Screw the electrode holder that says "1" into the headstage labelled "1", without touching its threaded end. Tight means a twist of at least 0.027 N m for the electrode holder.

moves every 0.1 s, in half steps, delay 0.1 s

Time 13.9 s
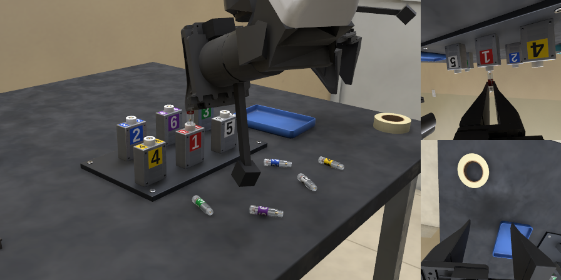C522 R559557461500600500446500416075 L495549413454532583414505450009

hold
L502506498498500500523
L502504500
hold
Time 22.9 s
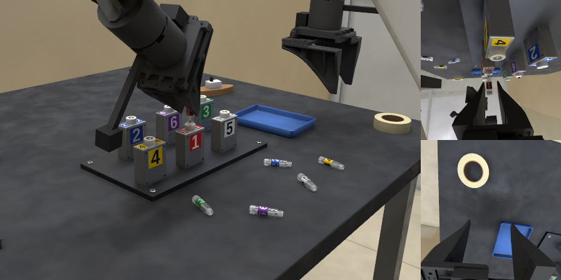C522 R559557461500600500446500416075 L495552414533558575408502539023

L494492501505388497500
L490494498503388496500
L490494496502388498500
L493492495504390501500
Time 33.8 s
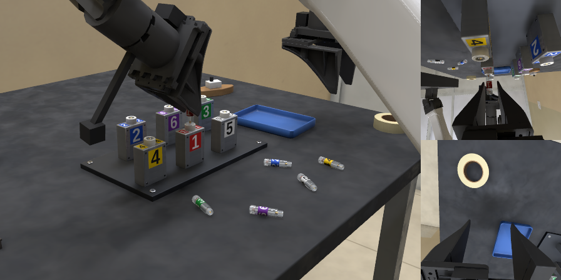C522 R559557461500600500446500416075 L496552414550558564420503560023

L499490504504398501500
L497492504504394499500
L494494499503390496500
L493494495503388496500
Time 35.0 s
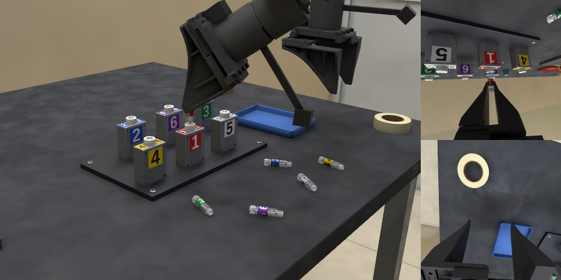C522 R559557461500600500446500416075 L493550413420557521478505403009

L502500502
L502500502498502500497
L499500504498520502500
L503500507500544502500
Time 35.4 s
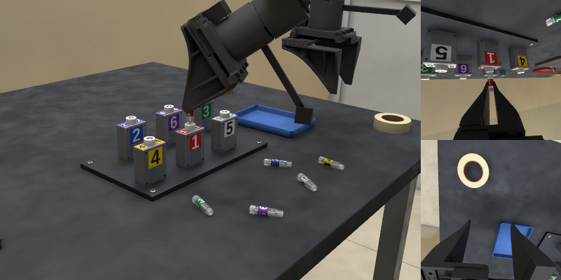C522 R559557461500600500446500416075 L493550413420557520480505402009

L507502509500572500500
L509502509500592500500
L511502510500606500500
L513502510500612502500
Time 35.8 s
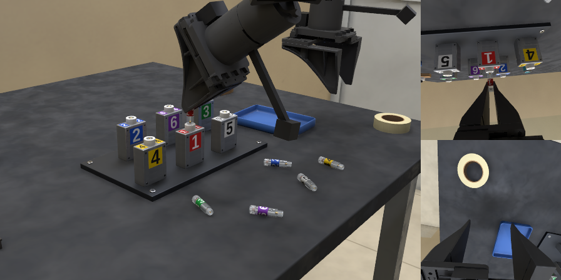C522 R559557461500600500446500416075 L493550414438556555436504423009

L513502506500614502500
L516502504500614502500
L514502502500614502500
L510502500498614502500
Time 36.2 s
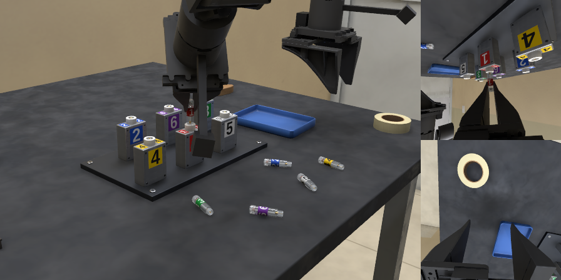C522 R559557461500600500446500416075 L495551414500557582400502499009

L509502497498608502500
L507500497500602500500
L505498497500584500500
L503498496500564500514
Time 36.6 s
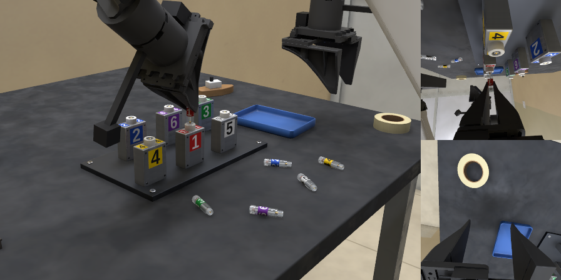C522 R559557461500600500446500416075 L496551414548558566418502558009

L500496498502536500500
hold
L505500497
hold
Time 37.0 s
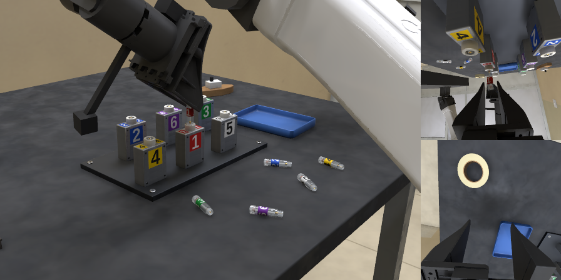C522 R559557461500600500446500416075 L496550413561558554433501574023

hold
L500498500500500500500
hold
L496496499500500500500
hold
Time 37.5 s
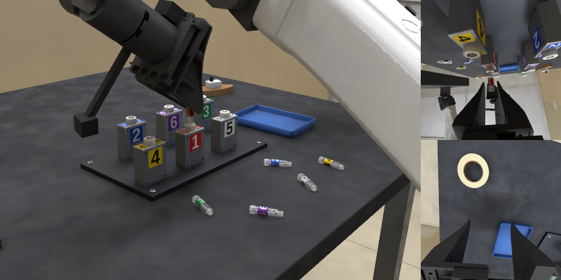C522 R559557461500600500446500416075 L497551413561558554433502574023

L500498502
L500502502500496500500
L495504503500478500500
L496504501500456500500
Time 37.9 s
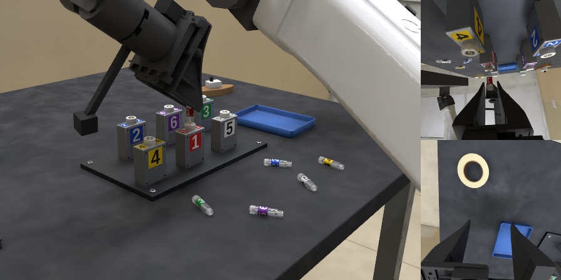C522 R559557461500600500446500416075 L497551414560558555432502573023

L496496501500430500500
L495490503502410500500
L497488506504396499500
L498492502505390497500
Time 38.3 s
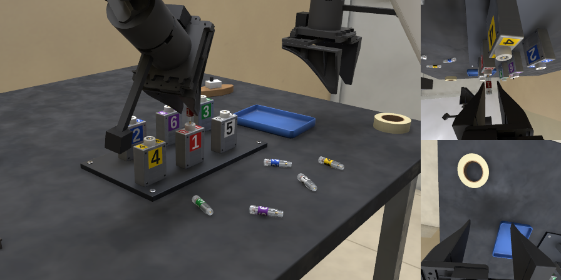C522 R559557461500600500446500416075 L495551414525558577405502530023

L496494499505388497500
L492494497502388498500
L492494497502386500500
L492492497504388501500
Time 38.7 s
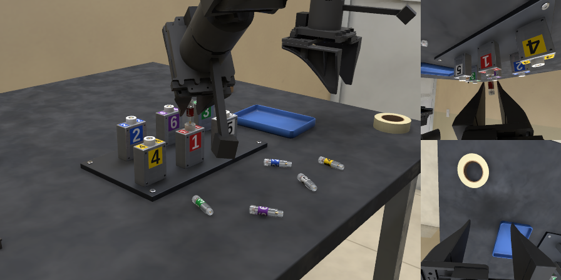C522 R559557461500600500446500416075 L494552414465557574411504455023

L492492497504392501500
L494496497504398499500
L498500498502416500500
L500502498500436500485
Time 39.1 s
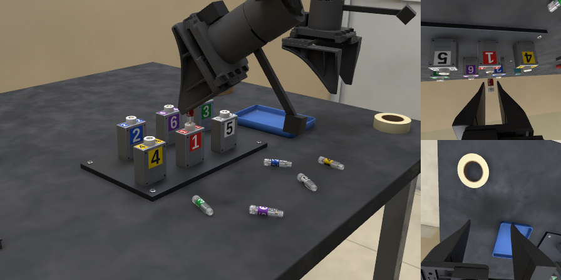C522 R559557461500600500446500416075 L493550413425557533463506407023

L500500498500464500500
L502500498500484500500
L502500502500496500500
L500500502498502502500
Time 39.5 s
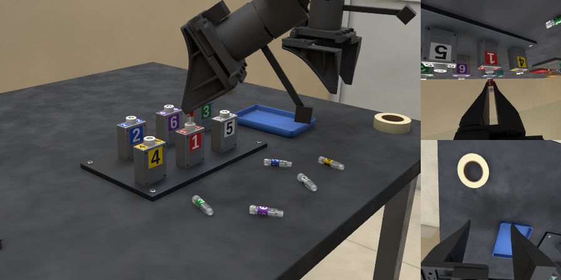C522 R559557461500600500446500416075 L493551413419557516485506401009

L500500502500522502497
L501500504500544502500
L507502507500572500500
L509504507500592500500
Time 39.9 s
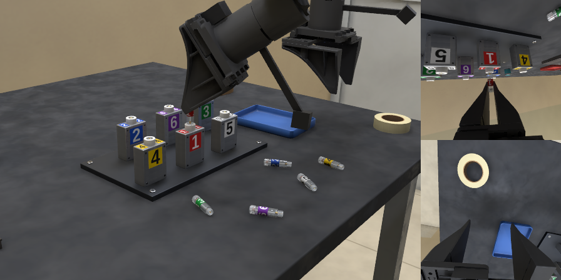C522 R559557461500600500446500416075 L492550413423556530467504406009

L511504506500608500500
L511504506498614502500
L514502504498614502500
L514502502498614502500
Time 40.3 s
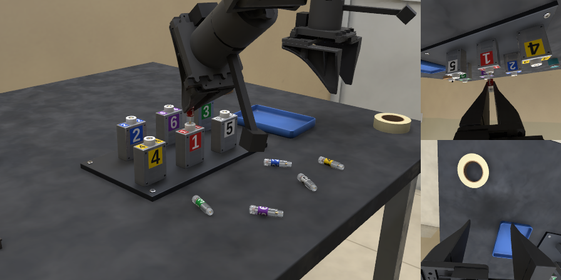C522 R559557461500600500446500416075 L493550414461556573413503451009

L514502498500614502500
L513502496498614502500
L511500496498610500500
L509500495498604500500
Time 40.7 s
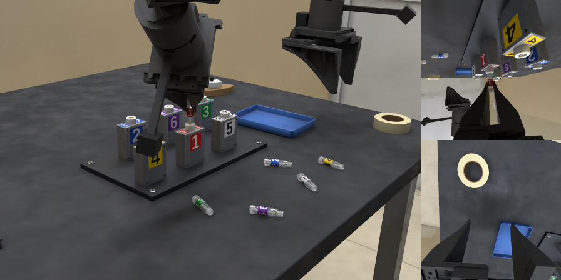C522 R559557461500600500446500416075 L495551414522557579404501526009

L507498493500586500500
L505496493500564500514
L505496495500536500500
hold
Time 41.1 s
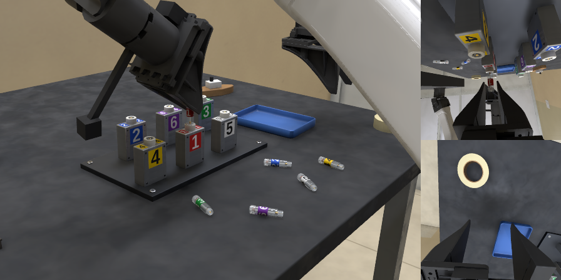C522 R559557461500600500446500416075 L496551413559558556431501572023

L505500497498504498500
hold
hold
hold
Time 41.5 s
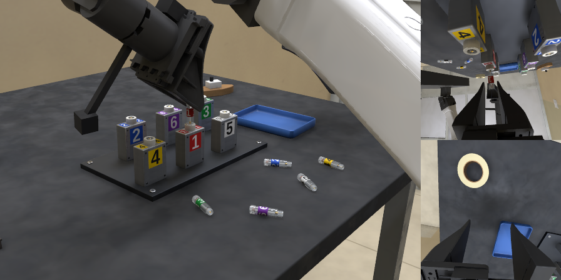C522 R559557461500600500446500416075 L497550413561558554433501574023

L497504504500478498500
L495506505500454498500
L496502499500428498500
L496492501502408500500
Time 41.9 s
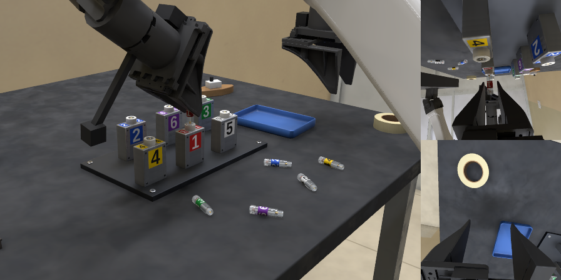C522 R559557461500600500446500416075 L496552414550558565420502560023

L497488504502396498500
L497488504504392499500
L494492501504388499500
L492494497502386498500
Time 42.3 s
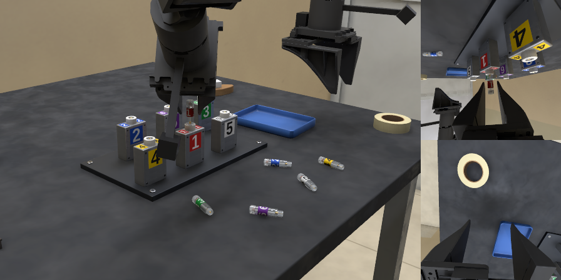C522 R559557461500600500446500416075 L495551415496557582400502493023

L490494496502388498500
L492492497504388499500
L494492497504392501500
L496494497504400501500
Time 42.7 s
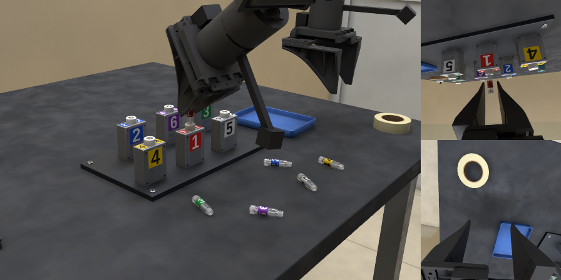C522 R559557461500600500446500416075 L494551414440557556434504425023

L498498498502418500500
L500502498500436500485
L500502498500464500500
L500502500500484500500
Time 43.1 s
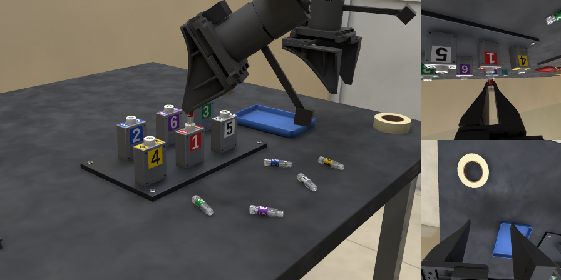C522 R559557461500600500446500416075 L493550413420557519481505402009

hold
L498502502498502502497
L500502502500522502500
L503502507500544502500
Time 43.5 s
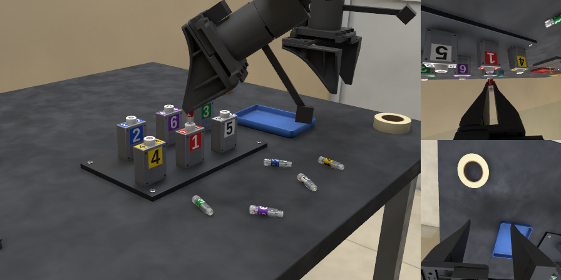C522 R559557461500600500446500416075 L493550413419557517482505402009

L505504509500572500500
L507504509500592500500
L509504509500606500500
L511504508500612502500
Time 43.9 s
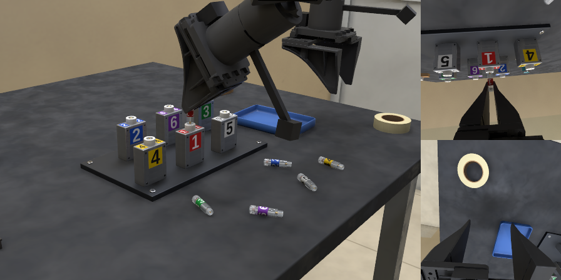C522 R559557461500600500446500416075 L493550413437556554437504422009

L513504506500614502500
L514506504500614502500
L514504502500616502500
L512504500498614502500
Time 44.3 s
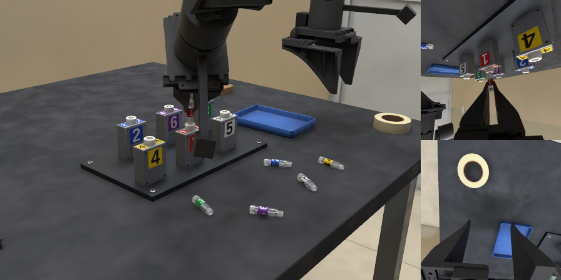C522 R559557461500600500446500416075 L495551414499556583400502498009

L508504499498610502500
L507504497498602502500
L505502497500586500500
L505500497500566500514
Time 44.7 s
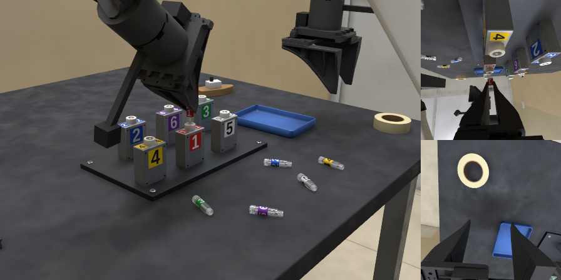C522 R559557461500600500446500416075 L496551414547558566418502557009

L503500496502538500500
L502500498
L506500499498504498500
hold
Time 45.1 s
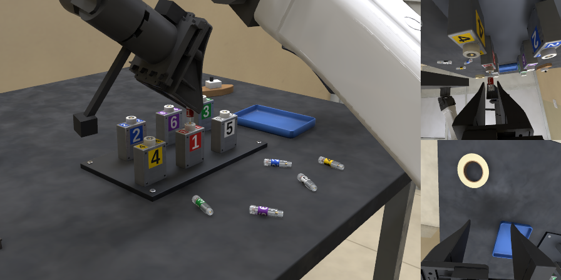C522 R559557461500600500446500416075 L497551413561558554433501574023

hold
hold
L500506502500478500500
L497506504500454498500
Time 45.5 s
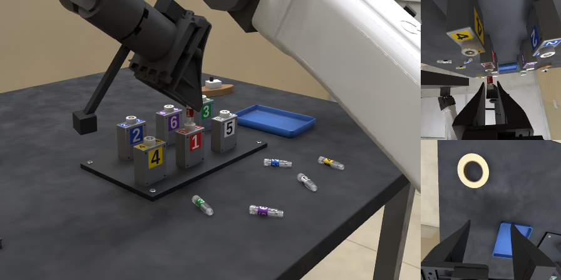C522 R559557461500600500446500416075 L496551414561558555432501574023

L501500496498428498500
L499488504502410498500
L499486504504398499500
L497488504504390499500
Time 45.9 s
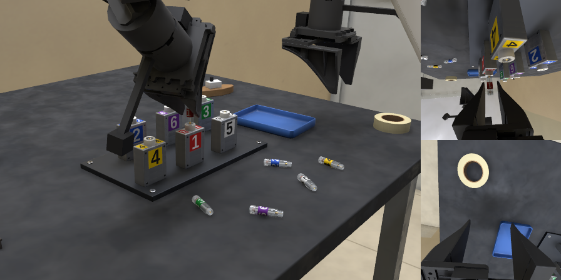C522 R559557461500600500446500416075 L495552414526558578405502530023

L494494501502388498500
L492494499502386498500
L488494496504388499500
L491494495504388501500
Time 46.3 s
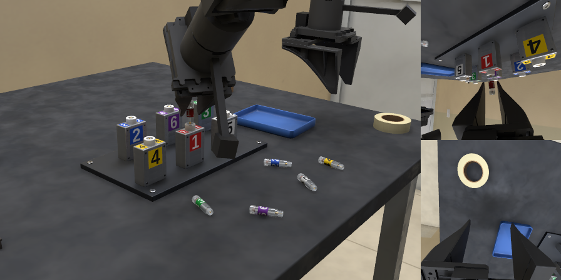C522 R559557461500600500446500416075 L494552415465557574411503455023

L493494495502392500500
L496496497502398500500
L498500500502416500500
L500502498500436500485
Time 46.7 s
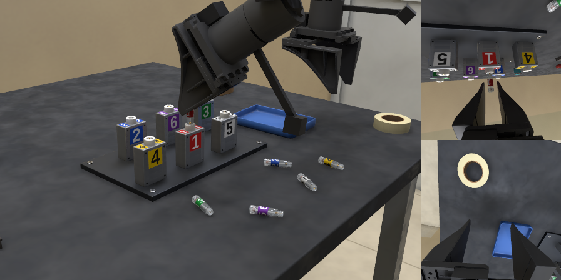C522 R559557461500600500446500416075 L493551413425557533463505407023

L502500500500464500500
hold
hold
L499500504500502502497
